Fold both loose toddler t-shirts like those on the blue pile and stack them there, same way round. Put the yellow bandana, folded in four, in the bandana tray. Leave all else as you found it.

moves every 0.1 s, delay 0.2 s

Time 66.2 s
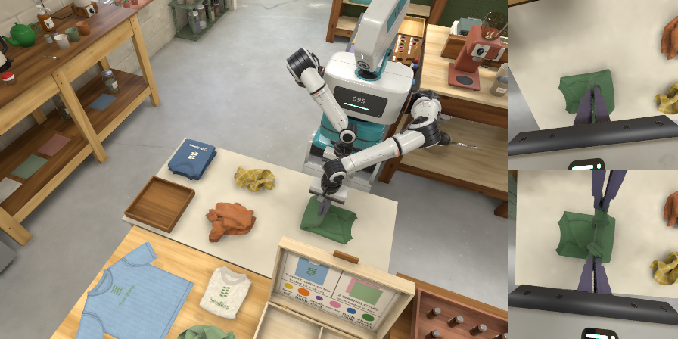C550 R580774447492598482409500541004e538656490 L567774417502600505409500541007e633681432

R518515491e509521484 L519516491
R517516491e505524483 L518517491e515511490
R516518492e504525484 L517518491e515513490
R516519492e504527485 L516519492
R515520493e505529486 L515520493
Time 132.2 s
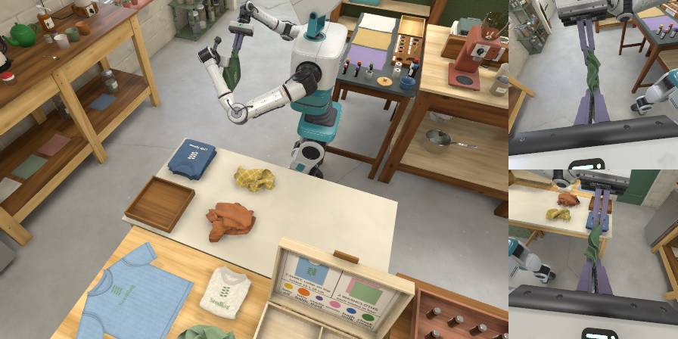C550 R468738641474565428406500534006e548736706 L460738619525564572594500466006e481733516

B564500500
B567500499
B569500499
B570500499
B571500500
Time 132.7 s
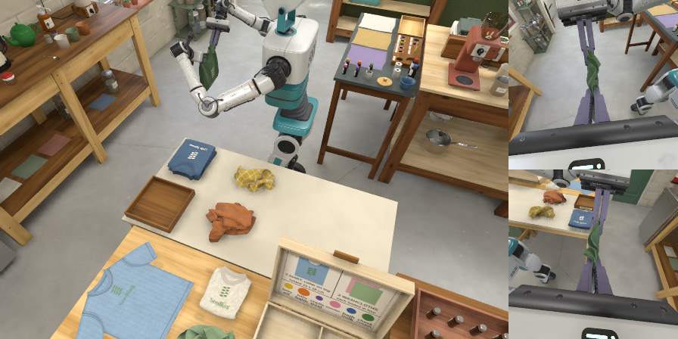C550 R435738652474565428406500534006e515736717 L427738630526564572594500466006e449733527

B571500500
B569500500
B567500499
B564500499
B560500500
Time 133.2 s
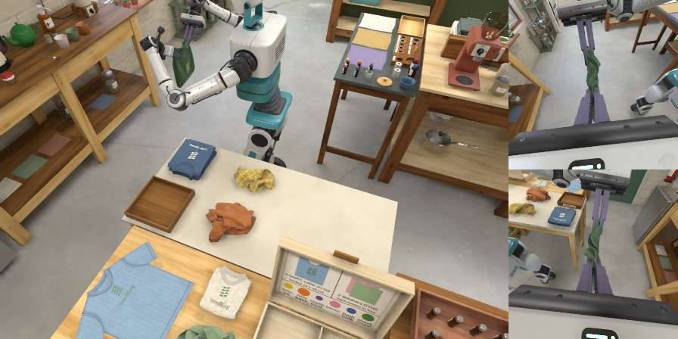C550 R398738665474565428406500534006e479736729 L390738643526564572594500466006e412733540

B555500500
B550500500
B545500500
B539500500
B532500499
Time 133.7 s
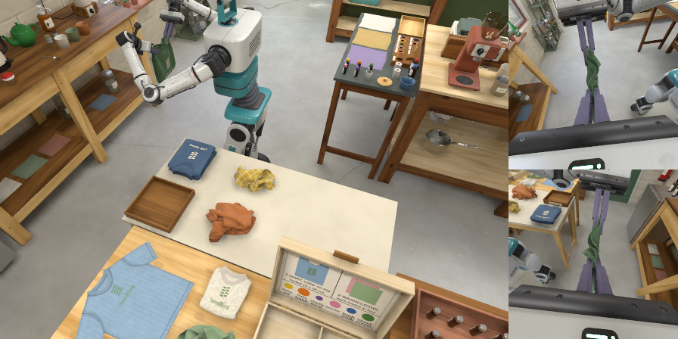C550 R371738674474565428406500534006e449736739 L363738652526564572594500466006e381733550

B525500499
B517500500
B510500500
B503500501
B500500505
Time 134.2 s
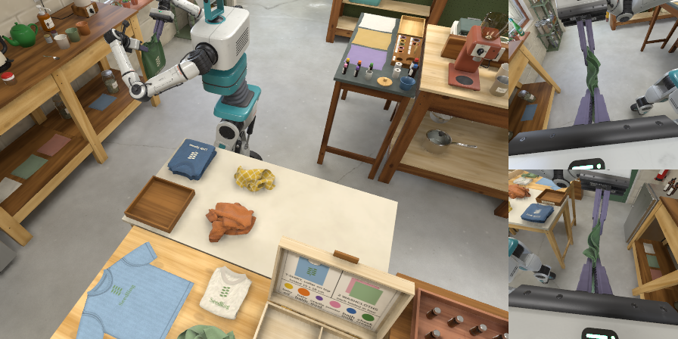C550 R355738680474565428406500534006e433736745 L347738658526564572594500466006e366733555

B500500512
B501500519
B502500526
L500500499 B502500532
B502500538
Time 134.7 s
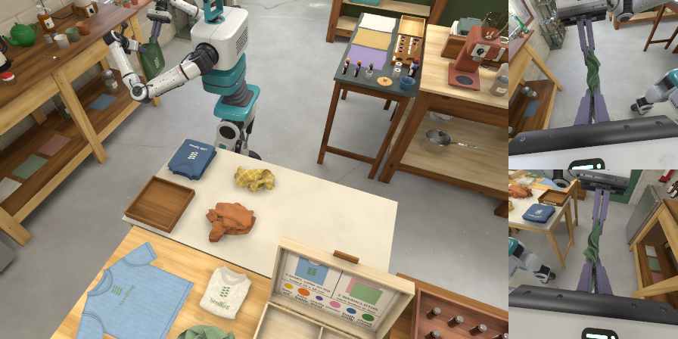C550 R353738675477565427405500530006e429736744 L345738653523564573595500470006e367733552

R500500499 B503500544
L500500499 B503500550
R499500499 B503500556
B503500561
B503500565
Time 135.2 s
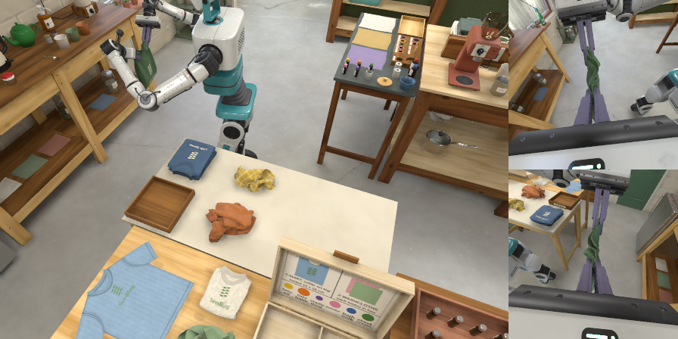C550 R345738656489565424401500514006e410736737 L341738633511564576599500486006e379733538

B503500569
B504500573
L500500499 B504500577
B504501579
B504501581
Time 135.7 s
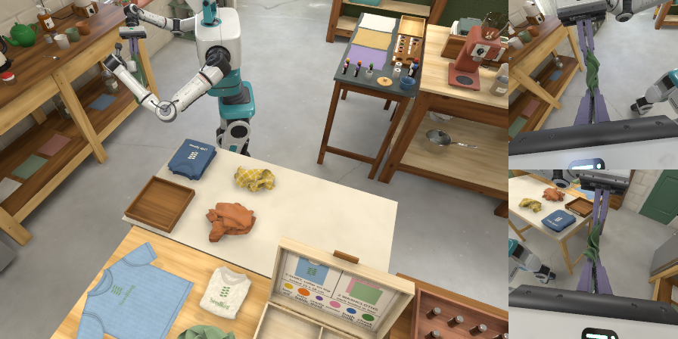C550 R339738627507565424400500491006e382736719 L342738604493564576600500509006e402733519

B504500582
B504500583
B505500584
B505500584
B504500582
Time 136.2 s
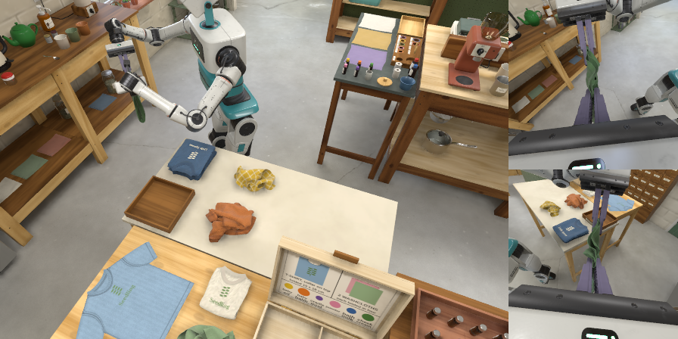C550 R344738584532565431409500458006e355736689 L354738563467564569591500542006e436734505

R501500500499499500500 B504501581
R501499500 B504501579
B504500577
B504500573
L500499501 B504500570
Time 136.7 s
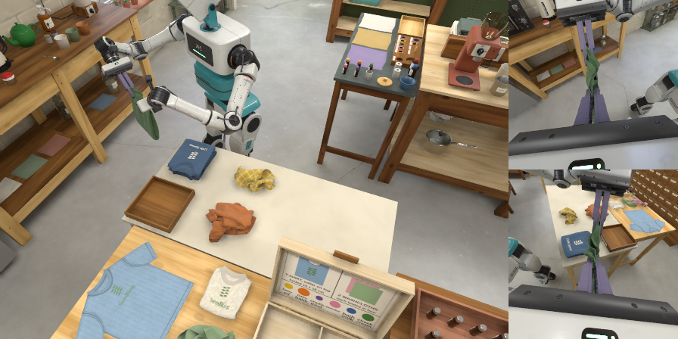C550 R359738552551564443425500433006e339736651 L374738534449564558575500566006e473733501

B503500566
B503500562
R499500501 B503500556
B503500551
L499500500 B502501546
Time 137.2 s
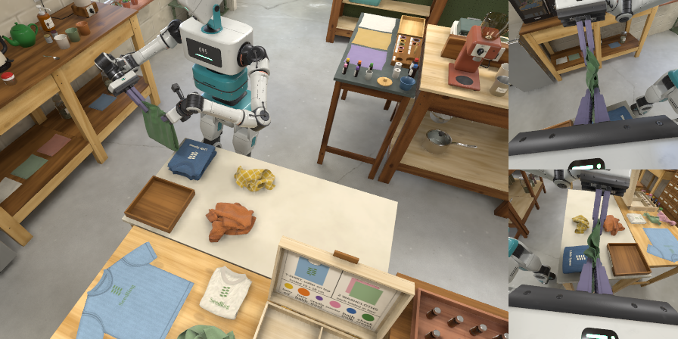C550 R382738525565564459447500415006e335736618 L402738513435564541554500584006e503733508

B502501540
B502500533
B501500526
R499500501 B501500520
L499500501 B501500513
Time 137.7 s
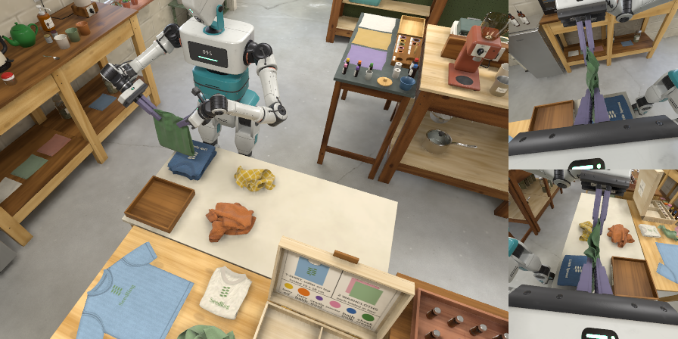C550 R396738514570564469460500408006e337736596 L418738504430564531541500591006e521733515

R499500501500501500500 B500500506
R498500500
hold
hold
hold
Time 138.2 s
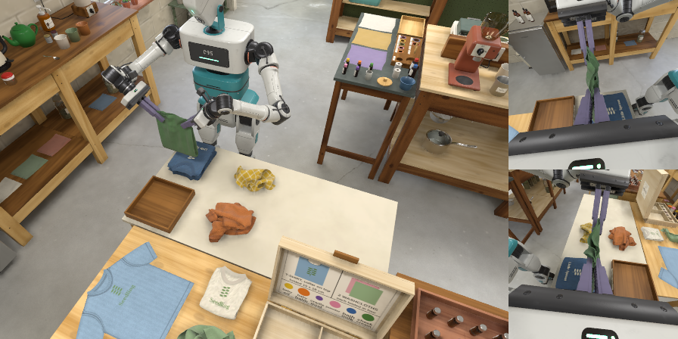C550 R400738512571564471463500407006e338737591 L422738503429564528537500593006e525733518

hold
hold
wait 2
R502500504 L503500504
R505500509 L505500510
R509500515500499500500 L509500515500499500500
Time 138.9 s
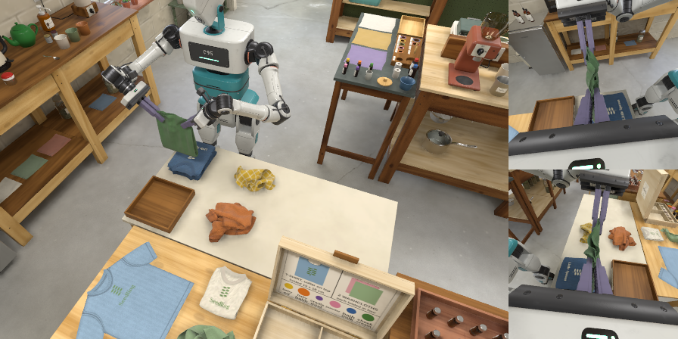C550 R401738511571564471463500407006e338737591 L422738503429564528537500593006e525733518

R511500519 L511500518
R511500521 L512500520
R512500521 L512500521501500500500
R512500520500498500500 L512500521501499500500
R512500520 L511500521
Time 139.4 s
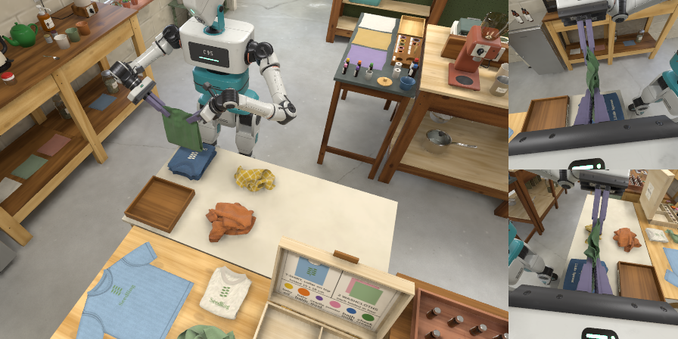C550 R406738521571564472463500407006e336738596 L428738512428564527536501593006e532735521

R511500520 L511500520
R511500520501499500500 L512500520
R512500520 L512500520500499500500
R512500520500498500500 L512500521
R512500520 L512500521
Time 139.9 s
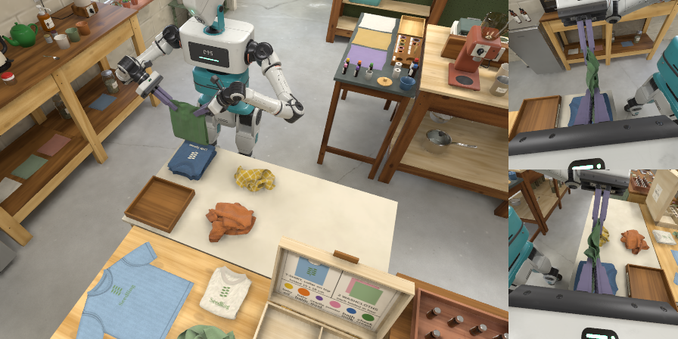C550 R411738531572564473465500406006e334740601 L433738522428564527535500594006e541737525

R511500519 L511500519
R509500516 L509500516501499500500
R506500511 L507500512
R503500506
L501500501
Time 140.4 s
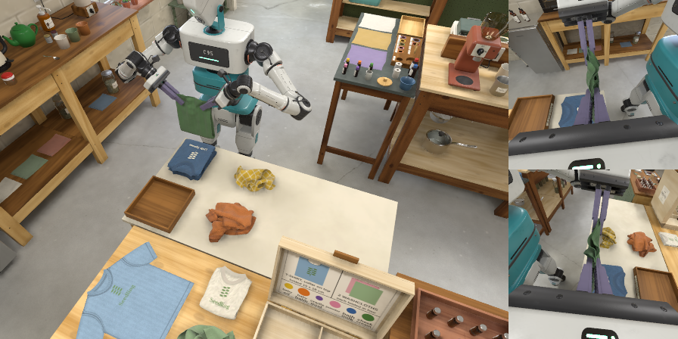C550 R418738542572564474466500406006e332741605 L440738534427564525533500594006e549736530

hold
R500500500500499500500
hold
hold
hold
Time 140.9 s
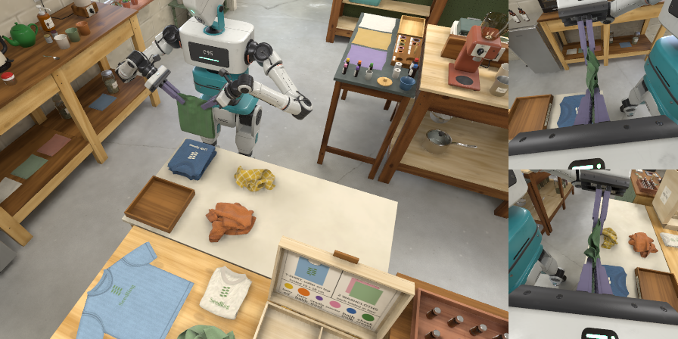C550 R418738542572564474467500406006e332741606 L440738535428564526533500594006e551736531

R500502500 L500502500
R500508500e502510499 L500508500e498508499
R500516500e501519498 L500516500e498517499
R500522500e501523499 L500522500e499523499
R500525500e500524501 L500525500e500523501
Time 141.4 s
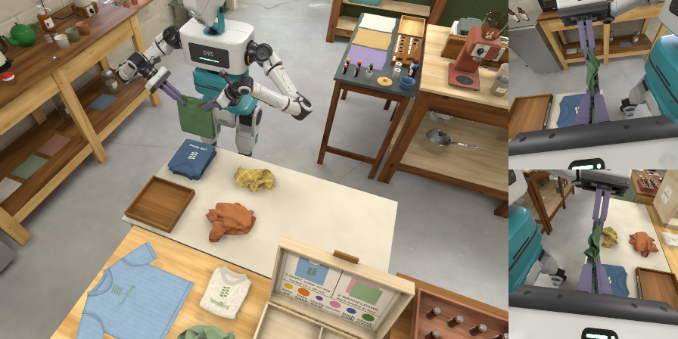C550 R418741543572564475467500406006e333743606 L440741535428564526533500594006e551738531

R500526500e500524502 L500526500e500523501
R500523500e500522501 L500523500e499522500
R500517500e500519498 L500517500e498519498
R500509500e500511497 L500509500e498511497
L500502500
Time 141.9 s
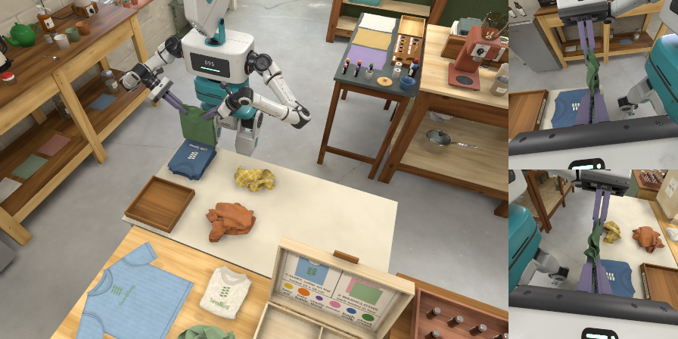C550 R418754542572564474467500406006e333756606 L440754535428564526533500594006e551751531

hold
hold
hold
R500500500
R500500500
R500504499501500500500 L500504499500500499500
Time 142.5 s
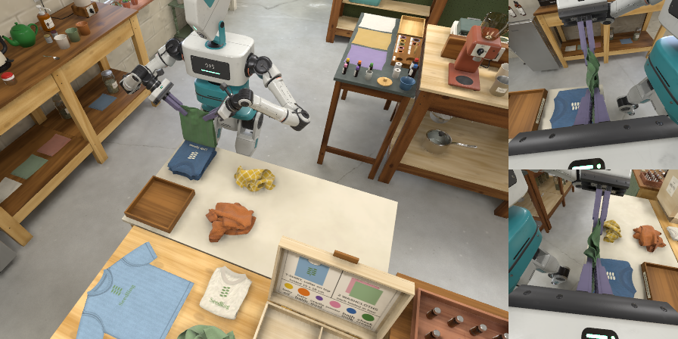C550 R418755542572564475467500406006e333758606 L440755535428564526533500594006e550753530

R499508498503500499500 L500508498501500499500
R497510494505500498500 L498510494504500498500
R496510489507500497500 L496510489507500497500
R495508486508500497500 L494508486508500497500
R494506484508500498500 L494506484508500497500
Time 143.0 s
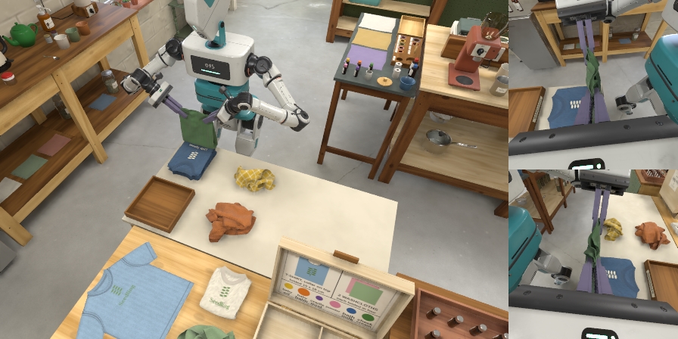C550 R417758541573564478467506406006e333759605 L440758533429564529534495594006e550754530

R494506484507500498500 L494506484507499497500
R495507484507501497500 L495508484507499497500
R494508485506501498500 L495509485506500497500
R494510485506500498500 L494510485506500498500
R495511486506500498500 L495511485506499498500
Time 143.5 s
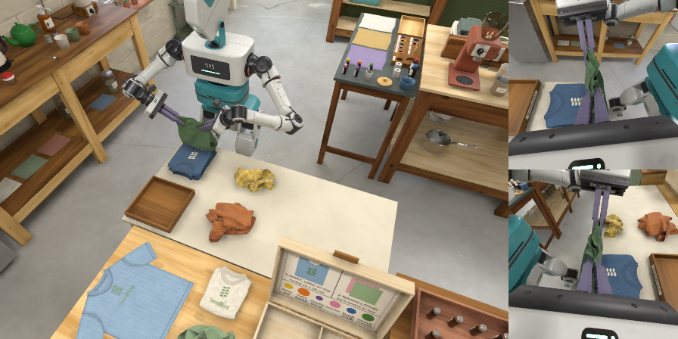C550 R415762533577563486467520408006e336760599 L437762525432563537533481592006e542756527

R495511486506500498500 L495511486505499498500
R495511487505500498500 L495511487505500498500
R495512487505500498500 L495512487505500498500
R495513487505501499500 L495512487505500498500
R495513487505501499500 L496513487505499498500
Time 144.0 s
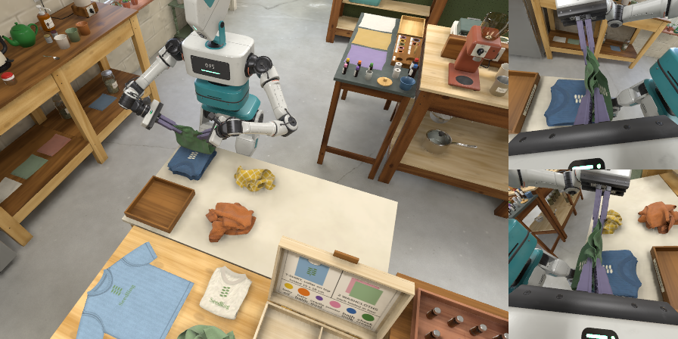C550 R412768524579561494469532411006e340760594 L434768516435561545532468589006e536757524

R496514488505500498500 L496514488505499498500
R496514488505500498500 L495514488505500498500
R496514488505500499500 L495514488505500498500
R495514488505500499500 L496514488505500498500
R496514488505500498500 L496514488504500498500
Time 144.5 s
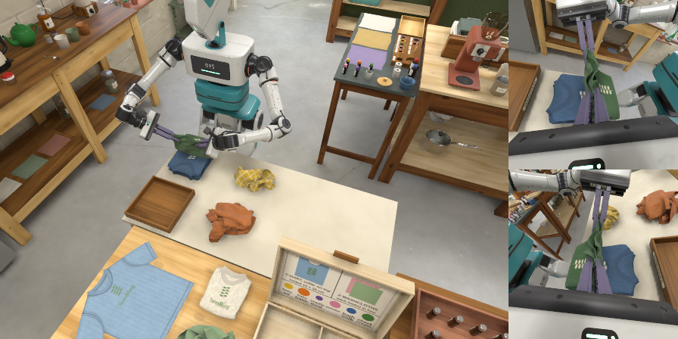C550 R410775518581558499470541414006e344761589 L432775510437559550531459586006e529758523

R496514488504501499500 L496514488503500498500
R495515489504501499500 L496515488504499498500
R496515489504500499500 L496515489504499498500
R496515489504500499500 L496515490504500498500
R496515490505500499500 L496515490504500498500
